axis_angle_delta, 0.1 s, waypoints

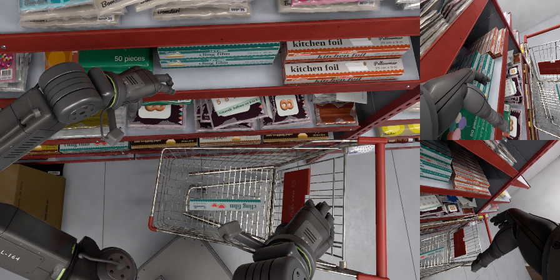R 405 78 1432, 0 0 -100, 100 0 0, 81, tips 13 -10 103, 18 89 104, 3 90 105, -11 90 102, -24 88 86. L 357 423 1370, 0 0 -100, -100 0 0, 81, tips 13 11 103, 20 -89 104, 5 -90 105, -8 -33 58, -18 -32 51. Camera 303 165 1986, 16 19 -97, 78 -63 0

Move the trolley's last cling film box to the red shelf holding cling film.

right position: -0.1 0.0 -3.2; rotation: 0.88 -0.44 0.20 0.1
left position: 0.0 0.0 -3.2; rotation: 0.71 -0.61 0.36 0.1; thumb: 0.0 0.0 0.0; index: 0.0 0.0 0.0; middle: 0.0 0.0 0.0; ring: 0.0 0.0 -0.1; little: 0.0 0.0 -0.1
